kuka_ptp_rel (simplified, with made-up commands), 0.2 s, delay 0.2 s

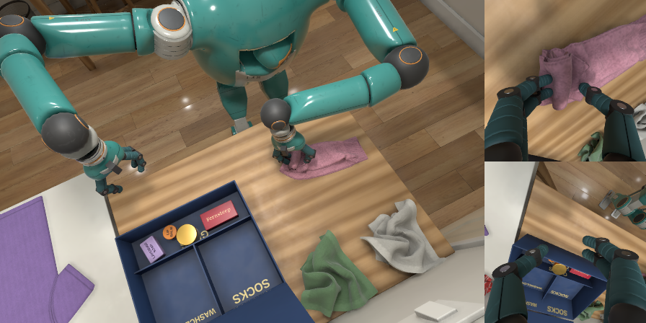R joints 101 121 -68 115 112 -91 -105, 370 -461 189, -1 1 -100, -58 82 1, 52, tips 0 -35 145, 12 34 147, -12 34 147. L joints 113 27 -82 103 -100 97 155, 425 -20 30, 17 22 -96, 55 79 28, 40, tips 0 30 146, 12 -27 146, -12 -27 146. Torso joints 384. Base. Camera 719 -216 852, -39 5 -92, 34 94 -9

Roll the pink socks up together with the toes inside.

R: PTP_REL {A1 0.01, A2 0.07, A3 0.00, A4 0.06, A5 0.02, A6 0.01, A7 -0.01}
L: PTP_REL {A1 0.16, A2 -0.01, A3 0.15, A4 0.09, A5 0.19, A6 0.16, A7 0.10}
L: GRIP(42.3)
L: SET_middle({middle_x 0.0, middle_y -1.0, middle_z 0.0})
